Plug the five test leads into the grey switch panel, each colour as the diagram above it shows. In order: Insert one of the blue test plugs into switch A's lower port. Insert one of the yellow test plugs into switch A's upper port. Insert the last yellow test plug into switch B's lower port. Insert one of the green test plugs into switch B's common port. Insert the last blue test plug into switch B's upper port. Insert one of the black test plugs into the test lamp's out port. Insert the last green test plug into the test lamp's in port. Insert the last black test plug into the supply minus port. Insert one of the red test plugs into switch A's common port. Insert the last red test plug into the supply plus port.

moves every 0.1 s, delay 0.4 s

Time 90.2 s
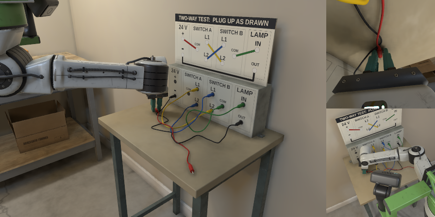C523 R488621529493598521405500468018e490551431

R500500500500500500481
hold
hold
hold
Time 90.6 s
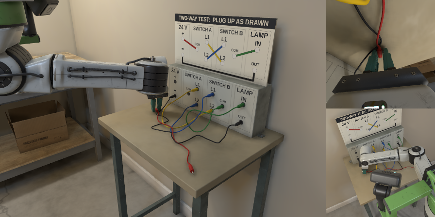C523 R488621528493598521405500468018e490551431

hold
hold
R500498500
R500496499500501500500
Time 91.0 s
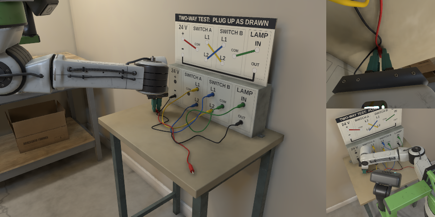C523 R488621528493598521405500468012e490551431

R501490499500503500500
R502482499500506500500
R504474501501512500500
R508469503502518500500e503484498
R512470504502523500500e503481497
R517474502502528500500
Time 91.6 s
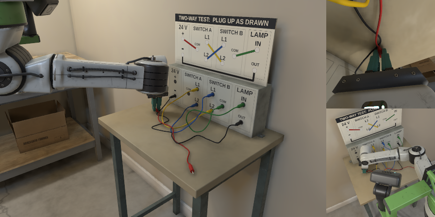C523 R489620528493598521405500470011e490551430

R521479497502530500500
R525483492502530499500
R527488487502530499500
R529490485503530499500e504494489
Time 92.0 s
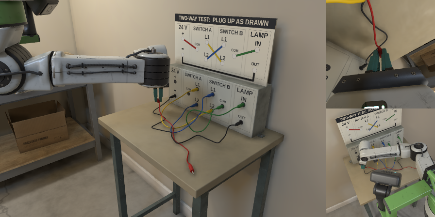C523 R492608529499597524400500495011e491544429

R529493487502528498500
R527498491502526498500
R525503496501521499500
R522506501501515499500
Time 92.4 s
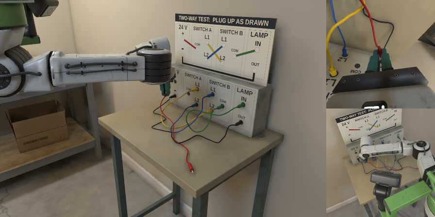C523 R502600526510596525408500539011e492542425

R516507505500510499500
R511505506500505499500
R507502504
hold
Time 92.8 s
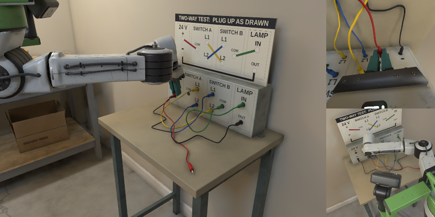C523 R514599522521595521429500571011e493541424

hold
hold
R502500502500501500500
R504500504
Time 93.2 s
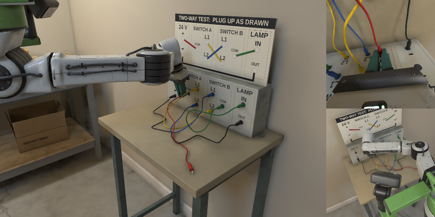C523 R520601525524595519436500577011e492543428

R506499506
R508498507501500500500
R510498509502500499500
R510498509
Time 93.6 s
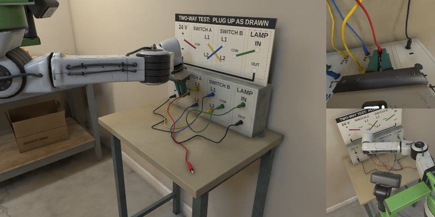C523 R521602525524595519437500577011e492543428

R510498508
R510498508502500498500
R509498507
R507498506
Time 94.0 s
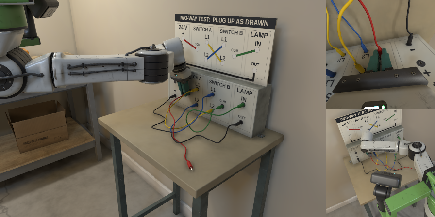C523 R523602528523595519437500578011e490543432

R504499504499500501500
R501500501498500502500
hold
R501500501
hold
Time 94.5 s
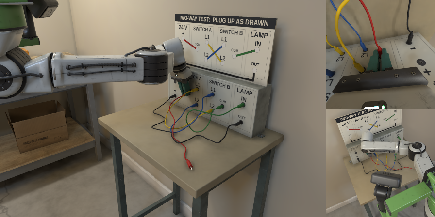C523 R524601528526594521437500578011e490544432

hold
R501500501498500502510
R501500501498500502506
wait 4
R500500501
